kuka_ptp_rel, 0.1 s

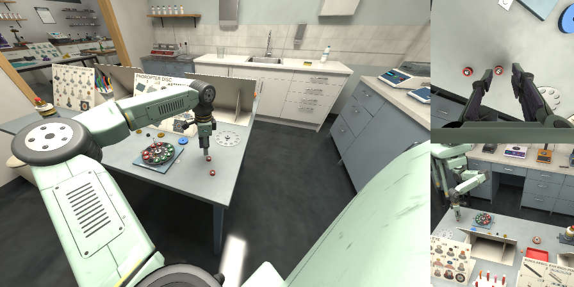R joints -19 112 87 100 68 89 -148, 640 -277 69, 1 0 -100, 91 -41 0, 38. Torso joints 612. Base. Head -34 40. Camera 226 -48 492, 63 -43 -64, -56 -83 0

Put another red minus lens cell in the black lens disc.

PTP_REL {A1 0.19, A2 -0.33, A3 0.50, A4 0.62, A5 0.45, A6 -0.61, A7 -0.61}
